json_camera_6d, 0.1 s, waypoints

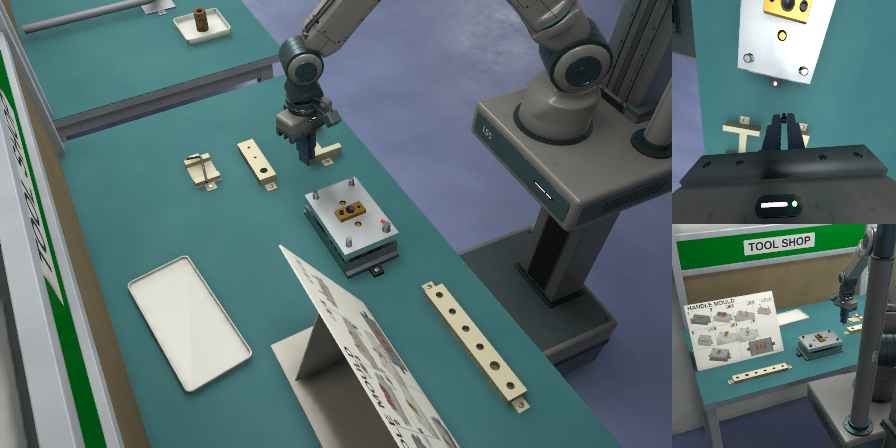R -61 -144 1222, 1 67 74, -71 53 -47, 8. Base. Camera 943, -1 -66 -75
{"arm": {"position": [-0.061, -0.144, 1.222], "rotation": [0.707, 0.521, -0.477, -0.707, 0.531, -0.468], "gripper": 0.008}, "base": [0.000, 0.000, 0.000]}

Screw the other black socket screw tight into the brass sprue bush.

{"arm": {"position": [-0.025, -0.120, 1.199], "rotation": [0.943, 0.240, -0.232, -0.333, 0.704, -0.627], "gripper": 0.000}, "base": [0.000, 0.000, -0.001]}
